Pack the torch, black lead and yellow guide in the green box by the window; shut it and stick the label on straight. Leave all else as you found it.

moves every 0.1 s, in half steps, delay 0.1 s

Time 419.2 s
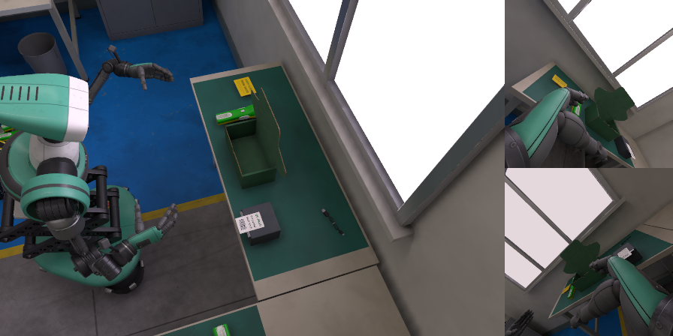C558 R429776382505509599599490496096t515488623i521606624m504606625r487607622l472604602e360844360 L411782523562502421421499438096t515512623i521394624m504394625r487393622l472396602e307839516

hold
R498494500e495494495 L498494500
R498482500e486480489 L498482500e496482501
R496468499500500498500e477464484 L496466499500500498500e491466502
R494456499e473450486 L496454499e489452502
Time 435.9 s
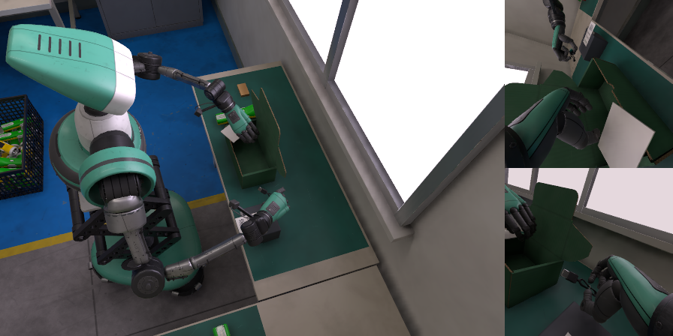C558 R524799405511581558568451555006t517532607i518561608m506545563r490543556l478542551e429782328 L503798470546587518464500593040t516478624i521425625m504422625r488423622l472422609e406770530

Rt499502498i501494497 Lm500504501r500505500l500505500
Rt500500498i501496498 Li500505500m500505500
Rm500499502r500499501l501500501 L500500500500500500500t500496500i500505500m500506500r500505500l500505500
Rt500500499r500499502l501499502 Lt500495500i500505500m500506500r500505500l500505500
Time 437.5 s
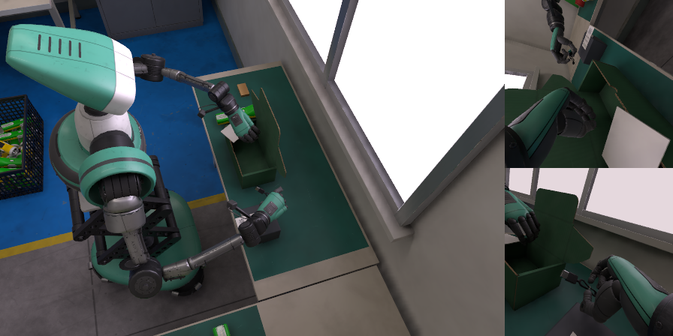C558 R524798405511580558568451555007t517530606i518560608m506544566r490542559l478540554e428782328 L504798469547587518465500594000t515461625i521446626m504446626r487444622l472443609e407770529

R498498500 L488494514500488500500t500519500i500482500m500483500r501488500l501487500
L488492516500486500500t500519500i500481500m500484500r500486500l500482500
L485492517500484500500t500519500i500481500m500482500r500482501l499481500
L484492521500482500500t500519500i500482500m500481500r500479500l500482499
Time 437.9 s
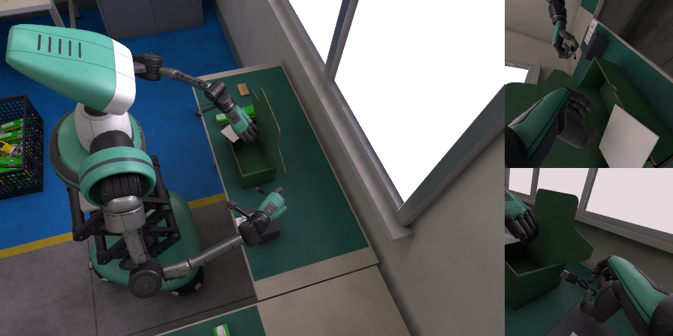C558 R524798405511580558568451555007t517530606i518560608m506544566r490542559l478540554e428782328 L501797472545587522456500590046t515484625i521421626m504424626r488425622l472420610e404771531

L484496523500480500500t500519500i500482500m500480500r500481501l501485497
L484496523500478500500t500517500i500485500m500482500r500480500l501488496
L484496523500478498500i500490499
L482498522500480500500l500495498
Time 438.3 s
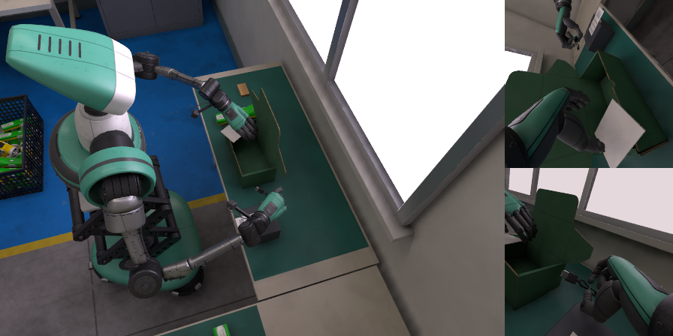C558 R524798405511580558568451555007t517530606i518560608m506544566r490542559l478540554e428782328 L498796477541587528444500583087t515504625i521402626m504403626r488403623l473405607e401771532

L483502520500482500500r500498499l500497499
L485504519500482500500
L487504517500484500500l500498499
L490502516500486500500
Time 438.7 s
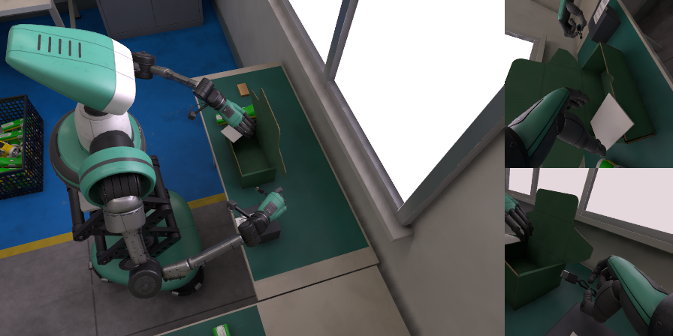C558 R524798405511580558568451555007t517530606i518560608m506544566r490542559l478540554e428782328 L494796482537587533433500574092t515507625i521400625m504400626r488399621l473400605e396772533

L493502513500490500500
L494502509500492500500
hold
hold
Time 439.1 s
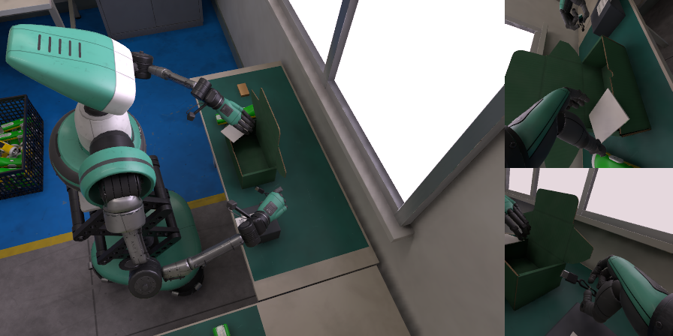C558 R524798405511580558568451555007t517530606i518560608m506544566r490542559l478540554e428782328 L493797484535587535428501570092t515507625i521400625m504400626r488399621l473401605e394772534

hold
hold
hold
L498500501
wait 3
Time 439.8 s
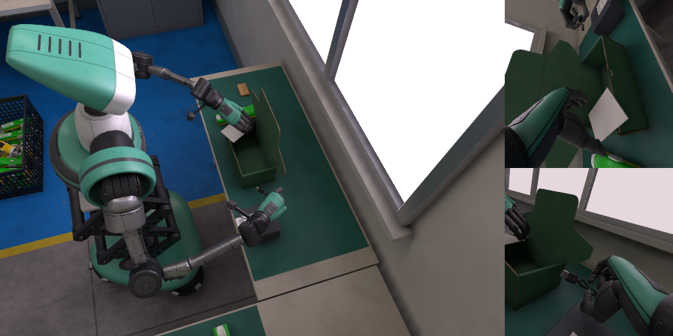C558 R524798405511580558568451555007t517530606i518560608m506544566r490542559l478540554e428782328 L493797484535587535428500570092t515507625i521400625m504400626r488399621l473401605e394772534

L501516502
L503530505
L501534504
L501526504t500499500i500505501m500502500r500503500l499503501
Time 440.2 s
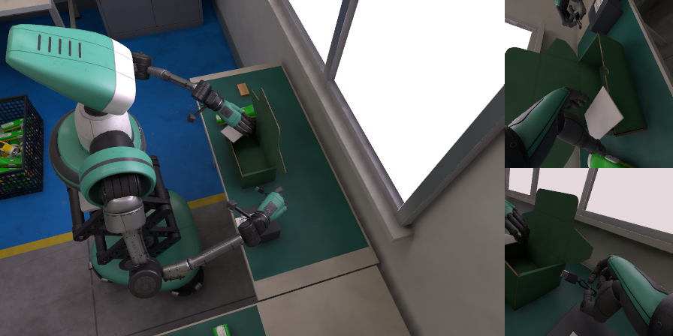C558 R524798405511580558568451555007t517530606i518560608m506544566r490542559l478540554e428782328 L493802485535587536428500570092t515507625i521400625m504400626r488399621l473401605e393773533

L501516504t500497500i500507501m500504500r500505500l499504502
Lt500497500m500504500r500505500l500505502
L500500500t500497500i500504500m500504500r500505500l500505502
Lt500497500i500503500m500504500r500505500l500505502
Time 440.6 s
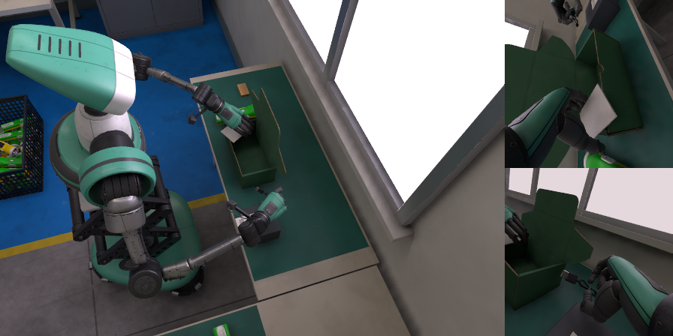C558 R524798405511580558568451555007t517530606i518560608m506544566r490542559l478540554e428782328 L493804485535587536428500570084t515504625i521407626m504403626r488404621l473407608e392773533

Lt500497500i500503500m500504500r500505500l500506501
Lt500497500i500503500m500505500r500505500l500504500
Lt500497500i500503500m500505500r500505500l500503500
Lt500497500i500503500m500505500r500505500l499504500
